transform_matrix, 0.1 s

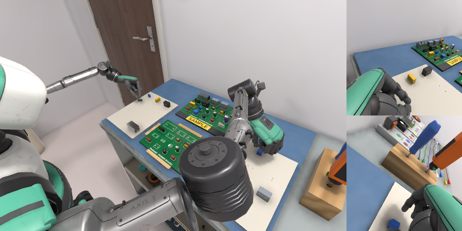R 667 -353 60, 0 0 -100, -1 -100 0, 21, tips 15 21 124, 15 71 125, 7 44 74, -10 40 66, -21 39 59. L 601 264 66, -20 -67 -72, -96 29 0, 0, tips 13 -40 123, 18 -53 126, 7 -44 69, -10 -41 61, -21 -40 55. Base. Camera 216 -425 551, 51 57 -64, 69 -72 -10
right matrix: 1.000 -0.011 -0.005 0.667 -0.011 -1.000 -0.004 -0.353 -0.004 0.004 -1.000 0.060; gripper: 0.021; thumb: 0.015 0.021 0.124; index: 0.015 0.071 0.125; middle: 0.007 0.044 0.074; ring: -0.010 0.040 0.066; little: -0.021 0.039 0.059
left matrix: -0.204 -0.958 -0.200 0.601 -0.690 0.286 -0.665 0.264 0.695 0.002 -0.719 0.066; gripper: 0.000; thumb: 0.013 -0.040 0.123; index: 0.018 -0.053 0.126; middle: 0.007 -0.044 0.069; ring: -0.010 -0.041 0.061; little: -0.021 -0.040 0.055
base: 0.000 0.000 0.000

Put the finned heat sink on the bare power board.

right matrix: 1.000 -0.011 -0.004 0.667 -0.011 -1.000 -0.004 -0.353 -0.004 0.004 -1.000 0.060; thumb: 0.015 0.022 0.124; ring: -0.010 0.040 0.065
left matrix: -0.061 -0.996 -0.060 0.601 -0.781 0.085 -0.618 0.265 0.621 0.009 -0.784 0.072; gripper: 0.015; thumb: 0.014 -0.025 0.124; index: 0.016 -0.068 0.126; middle: 0.006 -0.044 0.074; ring: -0.010 -0.039 0.064; little: -0.021 -0.040 0.057
